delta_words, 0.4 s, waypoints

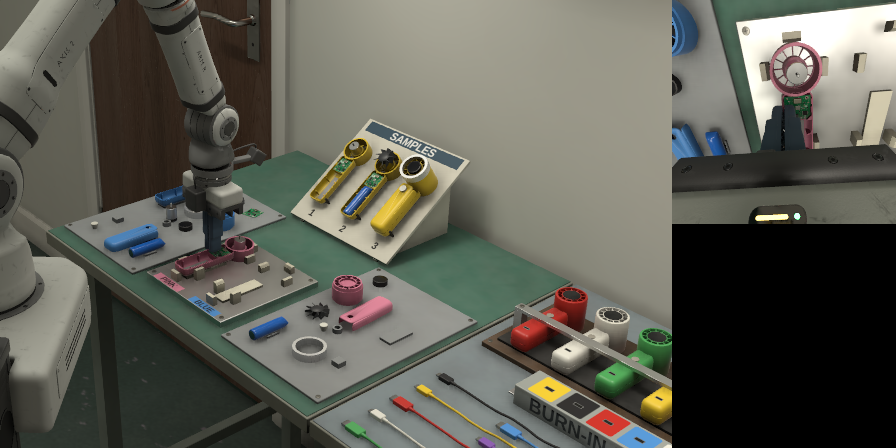R -189 902 1693, -2 100 2, 66 2 -75, 1. Base. Camera 942, 1 45 89, 100 -2 0

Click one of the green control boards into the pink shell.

R right 41 up 16 near 33 tipnear 1 tipright 1 open 37 B500500500
